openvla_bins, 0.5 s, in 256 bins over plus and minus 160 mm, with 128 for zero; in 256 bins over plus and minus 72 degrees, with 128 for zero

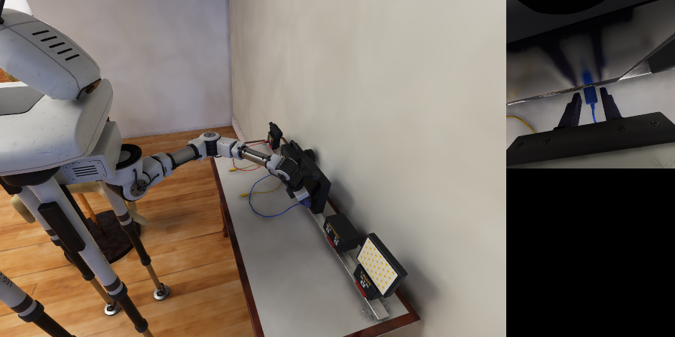R 220 138 1020, 44 61 66, 27 61 -75, 35. Base. Camera 805, 2 -79 -62

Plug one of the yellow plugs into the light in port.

93 100 110 128 158 152 74 128 128 128
